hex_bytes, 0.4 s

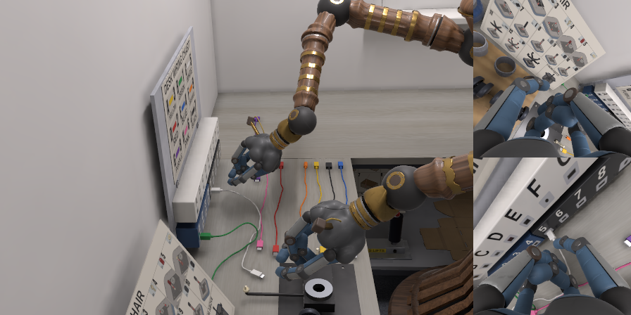R -60 862 1419, -74 67 9, 67 74 -4, 0, tips 0 23 141, 17 0 180, 0 -24 103, -18 0 179. L 53 720 844, -77 63 7, -63 -78 6, 0, tips 0 -22 142, 20 0 178, 0 25 103, -20 0 178. Base. Camera 962, -3 49 87, 100 6 0

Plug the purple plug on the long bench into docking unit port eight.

9768A26427FD5E862AFFF8008008008048027F38008008008008008007FC8027FE800800800FFF800800800800800800800800800800800800800800800
